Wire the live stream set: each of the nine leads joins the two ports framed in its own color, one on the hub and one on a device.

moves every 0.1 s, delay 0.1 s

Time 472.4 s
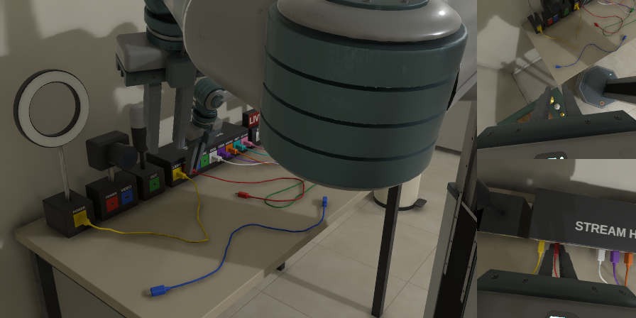C524 R467656579475594522564499576013e556572603 L475569416485594531590500545028e518518318

hold
R499498502501500502510
R500497501501500502509
R502494500501500502500
R504489497
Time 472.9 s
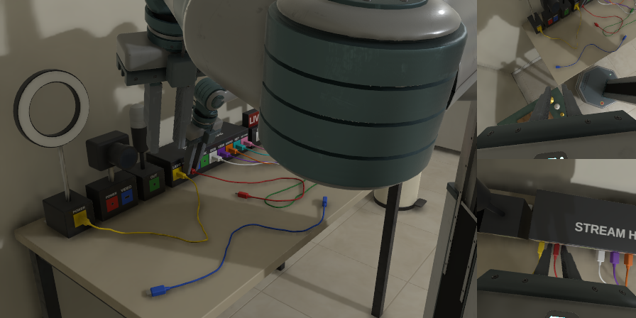C524 R466656579474594522564500577022e556572604 L475568416485594531589500545028e518518318

R506482496
R509478494501500500506
R518476489502499502500
R528477482503497504500
R544484474506493508500
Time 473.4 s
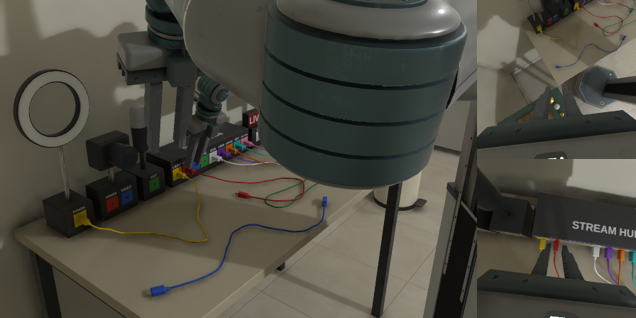C524 R469649577472593524564500577028e558570606 L475568416485594531590500545028e518517318

R556492469509490513500
R564501465511487517500e545507505
R566505463512486519500e548512500
R560508465510487517500
R551510469507489514500
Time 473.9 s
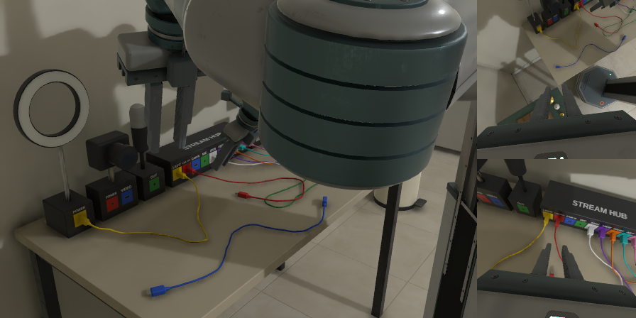C524 R491647565452583530553500585028e574570609 L475568416485594531590500545028e518518318

R536514479504493509500
R522517488
R510513494501499502500
R504507498
hold
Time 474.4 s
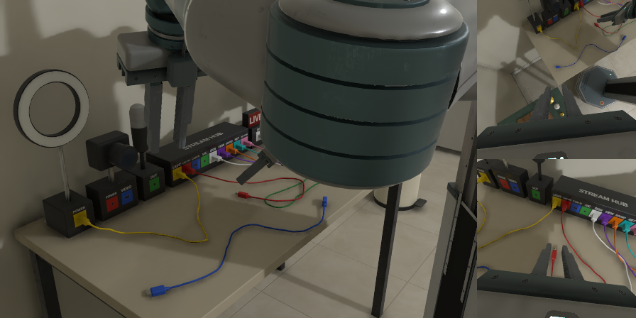C524 R505652556439574530544500590028e586576606 L475568416485594531590500545028e518518318

hold
hold
R501507500500500499500
R500514499500501498500
R499521499499501498500
R499522499
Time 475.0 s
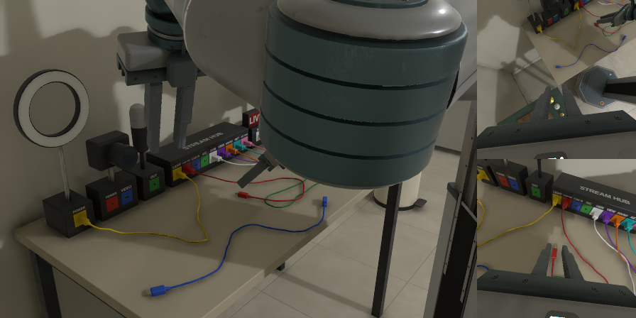C524 R505655556440574530544500590028e586577605 L475568416485594531590500545028e518518318

R500520500e497507494
R501516499
R501510500
R501506500
hold
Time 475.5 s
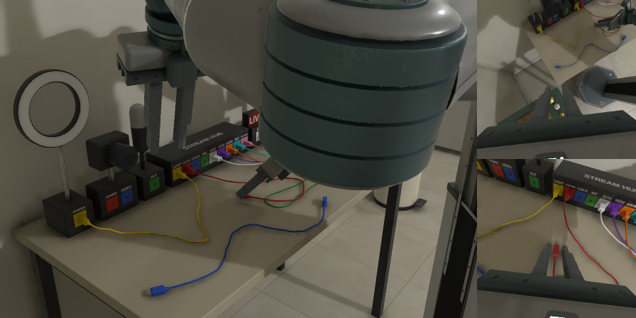C524 R505663555441575530545500589028e586580602 L475568416485594531590500545028e518518318

hold
hold
R501499499500500500472
hold
hold
hold
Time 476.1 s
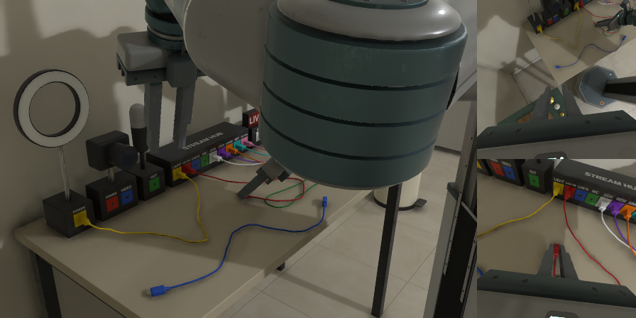C524 R505664555441575530545500589013e586580602 L475568416485594531590500545028e518518318

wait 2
R501489500
R499477500
R492462497500501500500
R481455492500502500500
R462459482500503500500e468511487
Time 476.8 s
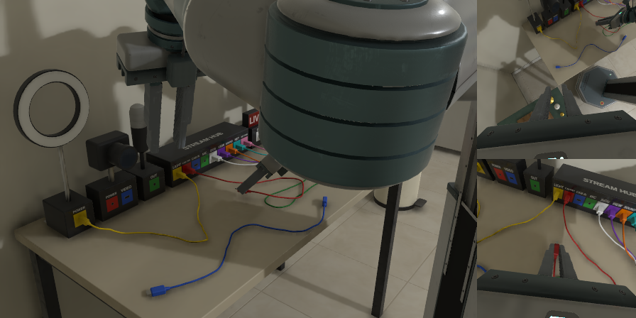C524 R504658555441575530545500589013e585579603 L475568416485594531590500545028e518518318

R445470473500505500500e454525471
R432484467501506500500e444535456
R426493464500507500500e441537446
R424498463500507501500e439532441
R425500463500508501500e439526438
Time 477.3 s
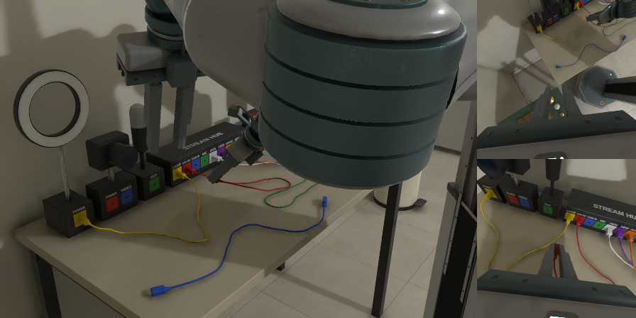C524 R482647545444575534551499586013e567588592 L475568416485594530590500545028e518518318

R425500463500508501500e438518437
R425501463500508501500e438512436
R425502464500507501500e439504436
R427504467500506501500
R434509475500504500500
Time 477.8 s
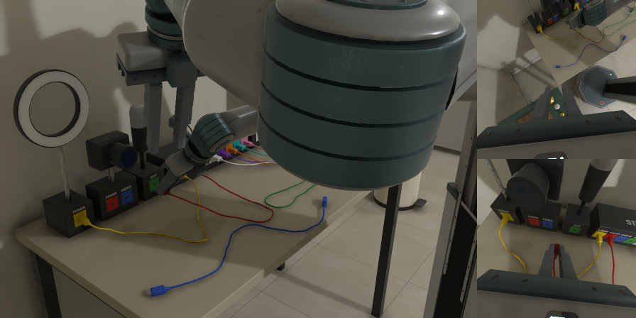C524 R449648530448575541561499579013e541596566 L475568416485594530590500545028e518518318

R444515484499503500500
R461519496
R476519503
R489514506500500501500
hold
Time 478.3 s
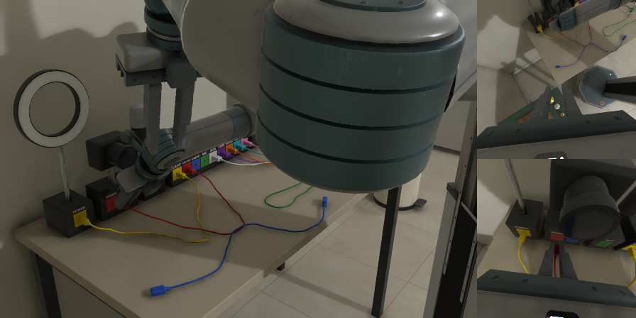C524 R428653523450575543565499576013e526594548 L475568416485594531590500545028e518517318

hold
hold
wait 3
R501500502
hold
hold
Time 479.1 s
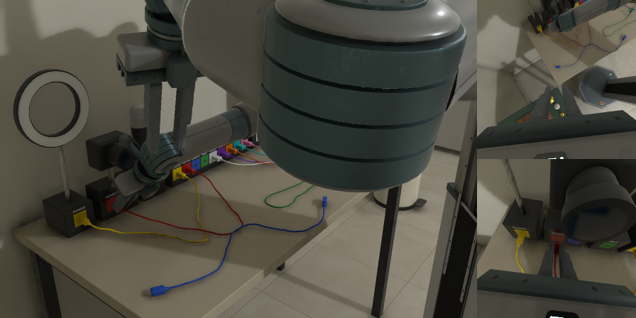C524 R426656524450575544565499576013e526594547 L475568416485594531590500545028e518517318

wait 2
R500498502
R498498503499500501500
R496498504
R495498505
R495498506
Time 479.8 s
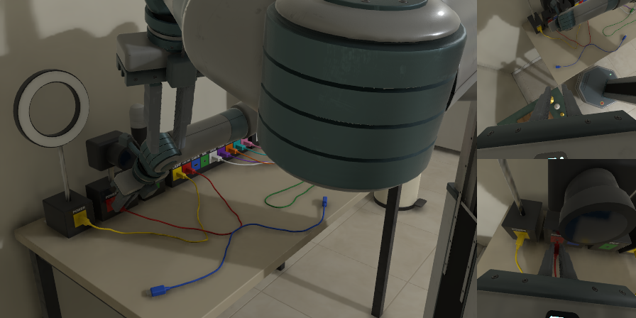C524 R425656525449575543565500576013e526594548 L475568416485594531590500545028e518517318

R495499506
R495499506
R494499507
R493499508
R492499509e493494501
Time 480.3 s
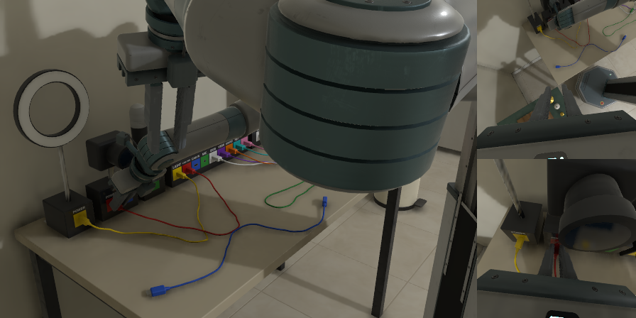C524 R423656526449575543565500576013e525593548 L475568416485594531589500545028e518517318

R491499509501500501500
R491499510
R490499510
R489499512
R487499513
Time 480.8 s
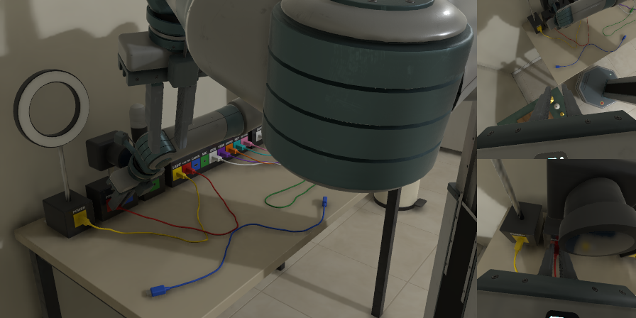C524 R422656527450575542565500576013e524592548 L476568415485594531590500545028e518517318

R485499515
R500500502500500501500
R500499502501500502500
hold
hold
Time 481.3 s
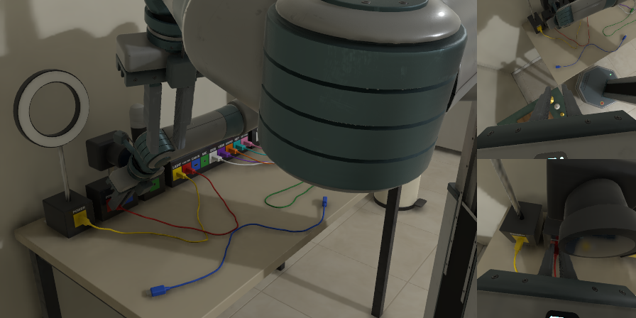C524 R422656527450576542564500576013e524592549 L475569416485594531590500545028e518518319

hold
hold
R500498504501500502510
R501497503501500502509
R504494500
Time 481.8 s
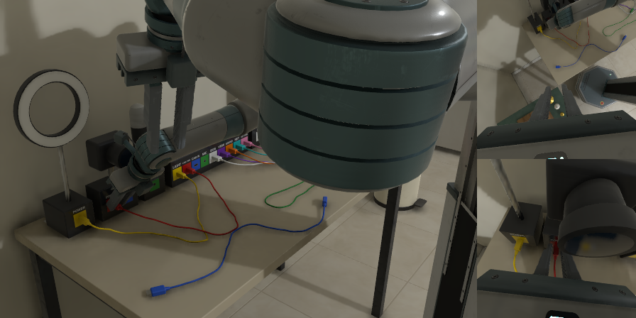C524 R422655527449575543565500576022e524592549 L475568416485594531590500545028e518517318

R507491496
R510486493
R513482489500500500511
R519480480500497500500
R524481469500493500500e505504501
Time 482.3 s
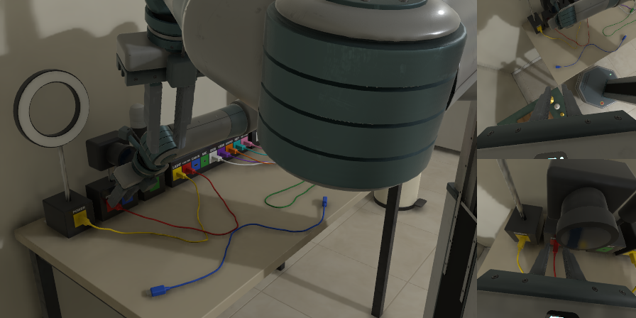C524 R425651525449574543564501577033e526593550 L475568416485594531590500545028e518517318

R530486453501485500500e509506501
R533491439501477500500e511507502
R537497429501469500500e513507505
R538500423501462500500e512505508
R540502420501458500500e509501511
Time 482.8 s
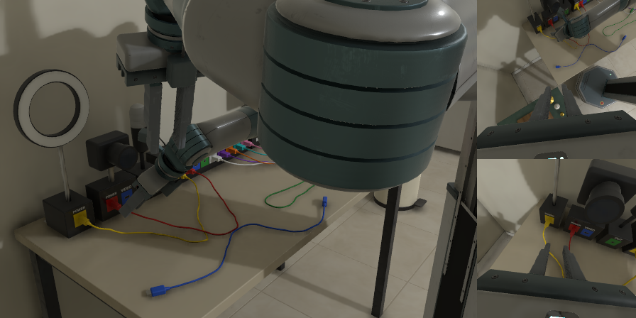C524 R438646502438574527540499592033e530595551 L475568416485594531590500545028e518517318

R540502418500456499500e503498509
R540503418500457499500e498497505
R538504420500460499500e494497498
R534506429500467500500e492499491
R529508440500475500500e493500486
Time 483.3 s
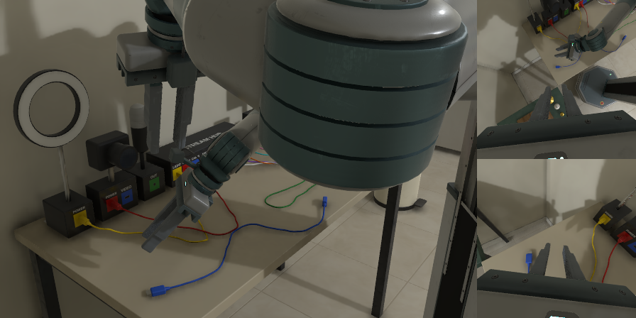C524 R453648468434574489481498598033e532596554 L475568416485594531590500545028e518517318

R521513459500485500500
R513515475499492500500
R506513489
hold
hold
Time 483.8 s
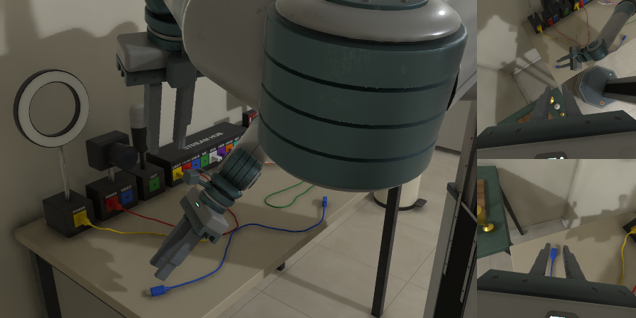C524 R460653453437574477464498593033e532597549 L475568416485594531590500545028e518517318

hold
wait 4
R500498500
hold
hold
R501499501
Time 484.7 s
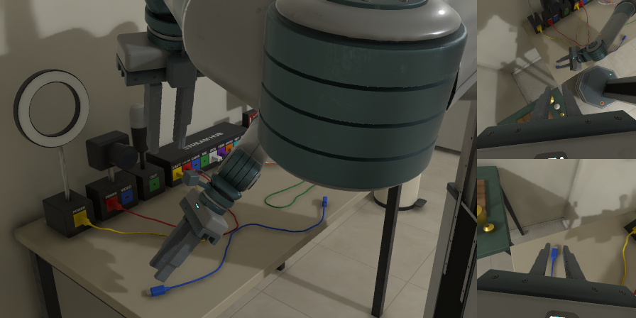C524 R460653453437574477464498593033e532597548 L475568416485594531590500545028e518517318

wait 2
R501506500500501499500
R501513500499502498500
R500520499
R500522500499502499500
R500519501
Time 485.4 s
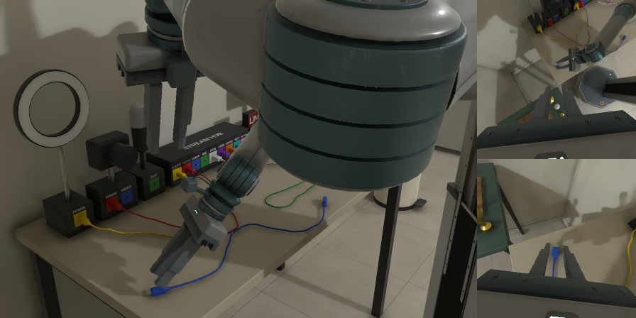C524 R460658453438575477465500594033e532598547 L475568416485594531590500545028e518517318

R501515501
R501509501
R501506500
hold
hold
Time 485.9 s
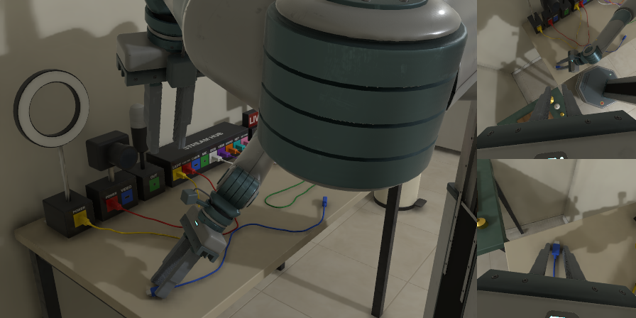C524 R460664453438575478466500594033e535600545 L475568416485594531590500545028e518517318

R501499501
R501499501500500500467e495497501
Re495497501
hold
hold
hold
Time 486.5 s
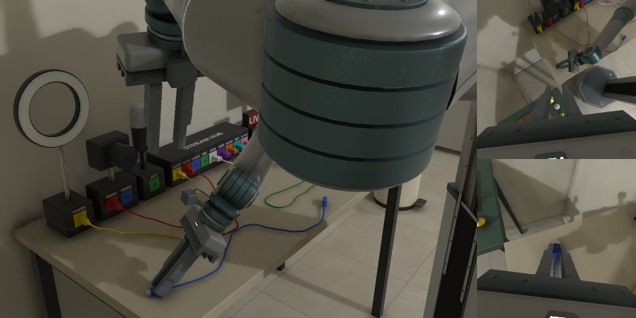C524 R460664452438575478466500594018e534599545 L475568416485594531590500545028e518517318

hold
R501489501
R501478502
R498464508500502500500
R496456518500505500500
R489459538500512500500e494491520
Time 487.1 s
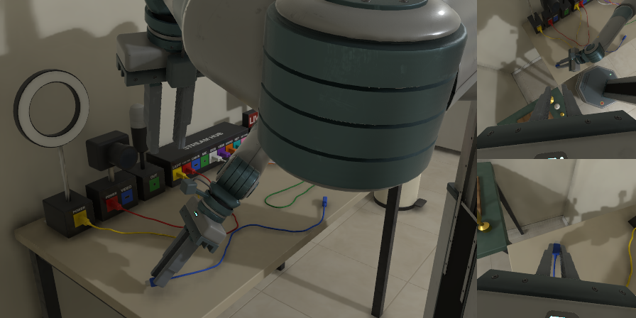C524 R459656454438575478467500594018e533598547 L475568416485594531590500545028e518517318

R483468558500519500500e500492524
R478481573500527500500e506496522
R477491581500532501500e510500517
R476498585500536501500e510502511
R476500585501538501500e507502505
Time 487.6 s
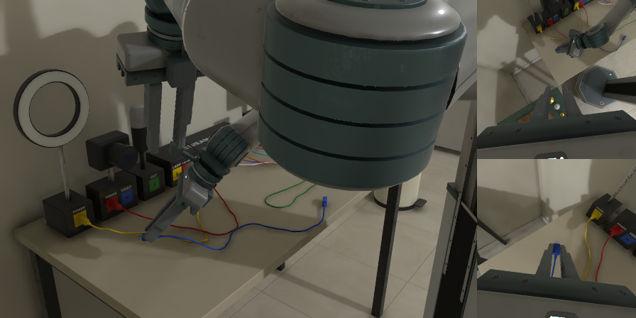C524 R453646476435576496494500600018e533596556 L475568416485594531590500545028e518517318

R476501586501538501500e503501502
R476502585501537501500e499499500
R476504583501534501500e496497502
R477506578501530501500e493495502
R478511567501523500500
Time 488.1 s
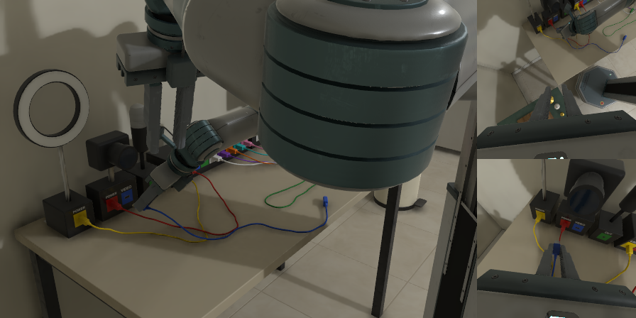C524 R441647515442575533549500587018e535596558 L475568416485594531590500545028e518517318

R480515553500516500500
R483518535
R487518521
R493512510
hold
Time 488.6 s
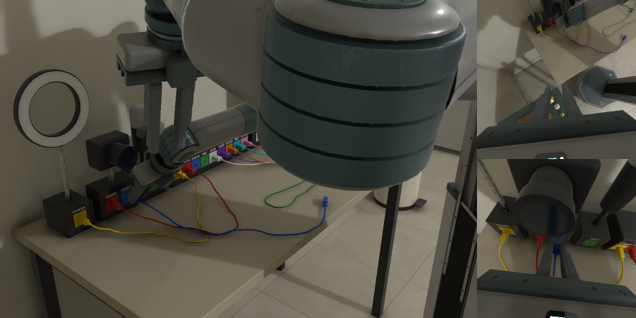C524 R434654533449575543564500577018e533594558 L475568416485594531590500545028e518517318

R500501502
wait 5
R501499500
hold
hold
hold
R499500502500501501500
R497499503
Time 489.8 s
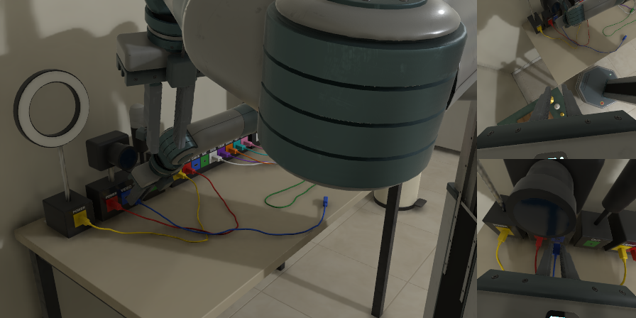C524 R433655533449575543564500577018e533594558 L475568416485594531590500545028e518517318

R495499505
R495499505
R495499506
R495499506
R494499507
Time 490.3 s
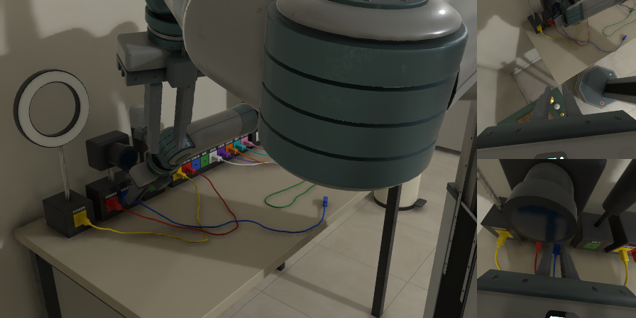C524 R432655534449575543565500576018e532594558 L475568416485594531590500545028e518517318

R492499508
R491499509
R489499510
R488499511
R487499512
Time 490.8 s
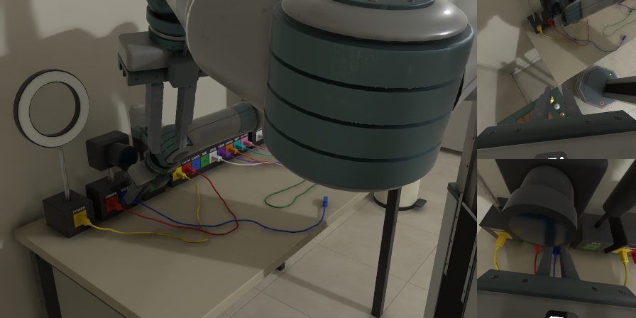C524 R431655535450576543565500576018e531593558 L476568416485594531590500545028e518517318

R485500513
R485500514
R500500501500500501500
R500500502501500502500
hold
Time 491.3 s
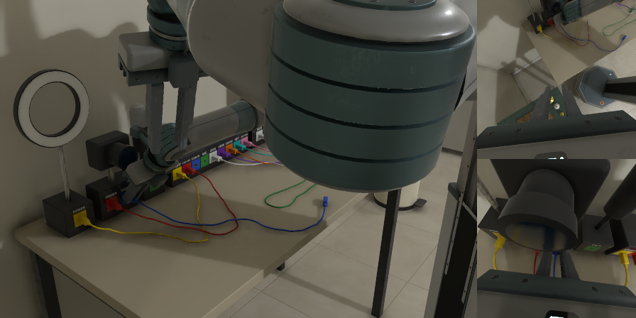C524 R430655536451576542565500576018e531593558 L476568416485594531590500545028e518517318

hold
R499500502
hold
R499499502501500501510
R499498502501500502509
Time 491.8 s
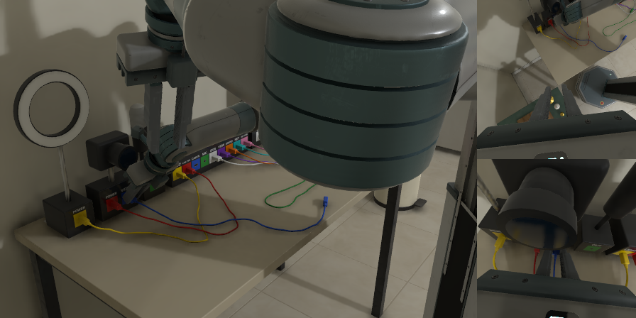C524 R430655536450575543565500576018e531594558 L475568416485594531590500545028e518517318

R500497501
R504495499
R508491496
R511486493
R515482491
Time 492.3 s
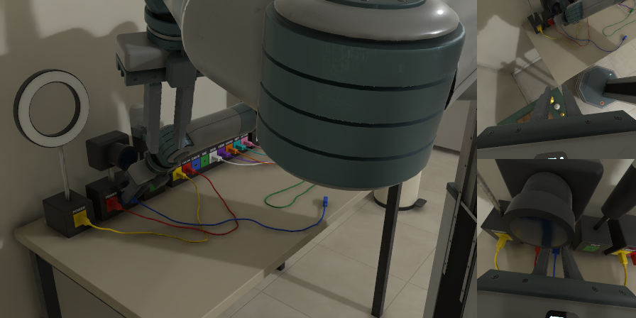C524 R431654535449574543565500576027e532594558 L475568416485594531590500545028e518517318

R525480491499502499500
R537481492499504499500e512504507
R553485497498508498500
R567491503497512497500
R578497508495516495500e537515509
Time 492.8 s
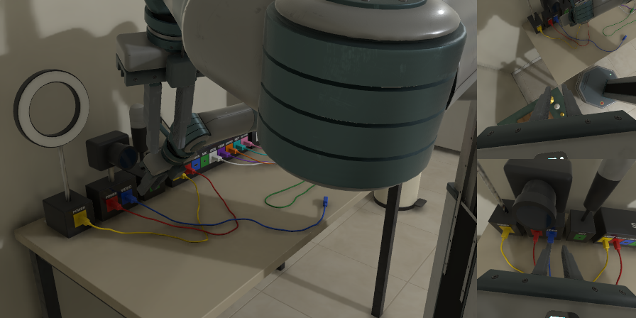C524 R445647532452576545569501573027e537595561 L475568416485594531590500545028e518517318

R583499510494519494500e540515507
R585501511493522494500e542515505
R583501511492523494500e544515502
R573501510493522495500e541513500
R560500507493519496500e550522479
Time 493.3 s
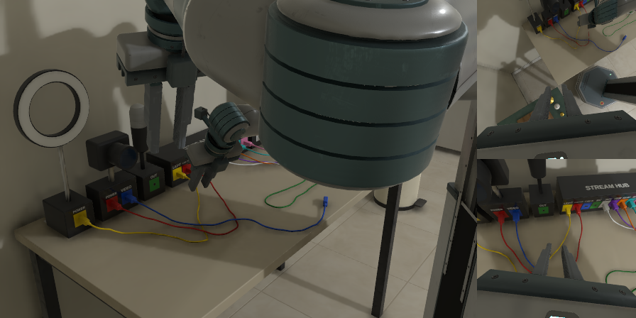C524 R479646535471583547586501551027e555602564 L475568416485594531590500545028e518517318

R551500506494516497500e564531450
R556501506493517497500e579535426
R569502509493521497500e587528415
R580502512492524497500e587517413
R585502513491526498500e584505411
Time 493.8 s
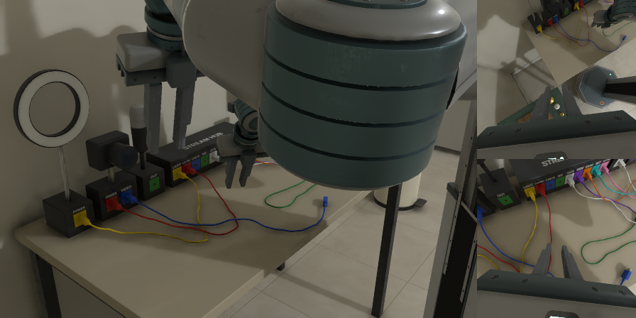C524 R503646537486590542596502527027e582613545 L475568416485594531590500545028e518517318

R586502513491525498500e578494409
R586502513491524499500e572485423
R585502512492522499500
R582502512493519500500
R575504511495516500500e564474481
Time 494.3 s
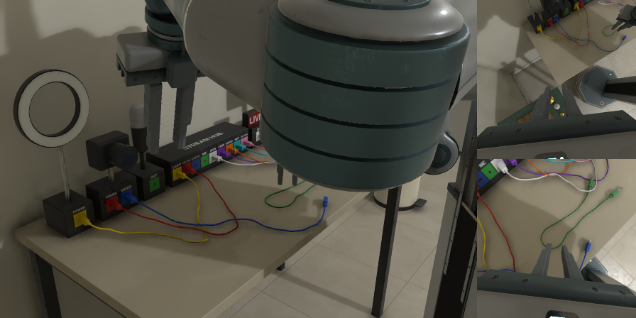C524 R538647541500595531600502493027e615611512 L475568416485594531590500545028e518517318

R565507509496512500500e560473496
R550511507497509500500e548477502
R532515505e533483503
R517515503499503500500
hold
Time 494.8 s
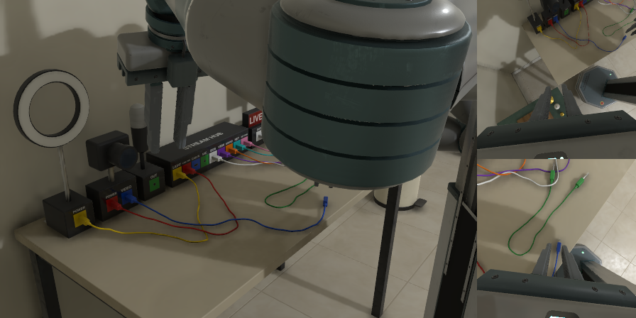C524 R560651544504597525598502478027e638601509 L475568416485594531590500545028e518517318

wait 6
R501500501
hold
hold
R505506500495499501517
R509511498491499501500
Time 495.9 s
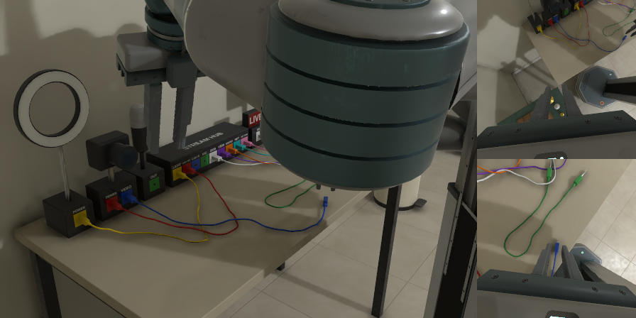C524 R561653544504597525597501477027e640599508 L475568416485594531590500545028e518517318

R510518498489498501500
R509520498490499501500
R506520499493499501500
R504516499
R505510499
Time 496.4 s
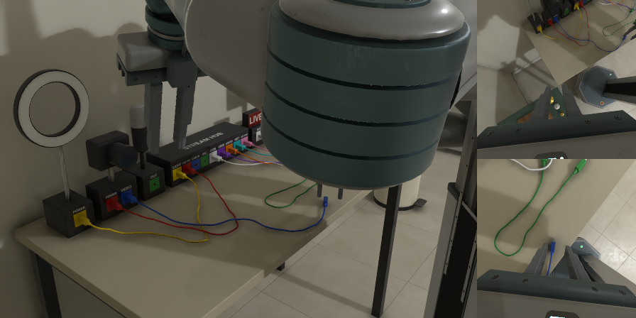C524 R564660543503599513598500479044e644598511 L475568416485594531590500545028e518517318

R507505499
R510501499
R511500499e511493500
R512500498
R512499498
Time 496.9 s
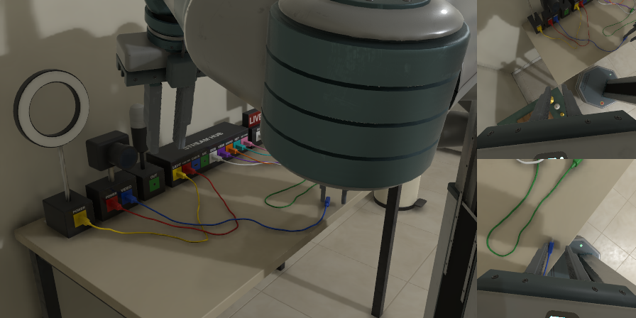C524 R567662543503599512598500479044e647596510 L475568416485594531590500545028e518517318

R509496499
R504493500501500500492
R498487502506500499500
R493482503512500498497
R489481503516500497500e485509487
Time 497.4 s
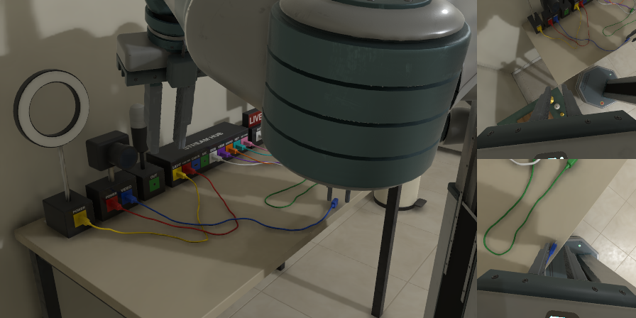C524 R570660542503599514598500479036e649594509 L475568416485594531590500545028e518517318

R488483503516500497500e484510496
R491488502e488508502
R496493502506500499500e493504503
R499498502
hold
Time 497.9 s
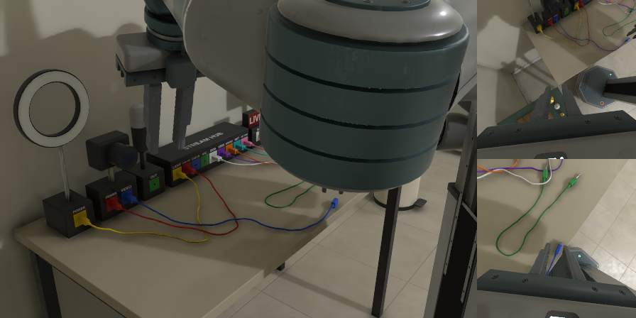C524 R566654543506595531598500479033e645597507 L475568416485594531589500545028e518517318

hold
hold
R502501499492506502494
R504502498485513504500e495503500
R506505498479519506500e499502511
R506508497478520507500e504500514
